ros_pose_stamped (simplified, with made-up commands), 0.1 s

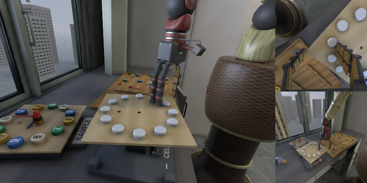R 368 394 137, 1 5 -100, 39 92 5, 91. Base. Camera 300 835 334, 34 -86 -39, -92 -38 5
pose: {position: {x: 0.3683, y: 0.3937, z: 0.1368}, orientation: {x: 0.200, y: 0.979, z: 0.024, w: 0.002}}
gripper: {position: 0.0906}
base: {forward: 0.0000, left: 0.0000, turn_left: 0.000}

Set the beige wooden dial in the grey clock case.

pose: {position: {x: 0.3556, y: 0.4039, z: 0.1356}, orientation: {x: 0.231, y: 0.973, z: 0.029, w: 0.001}}
gripper: {position: 0.0817}
base: {forward: 0.0000, left: 0.0001, turn_left: 0.000}
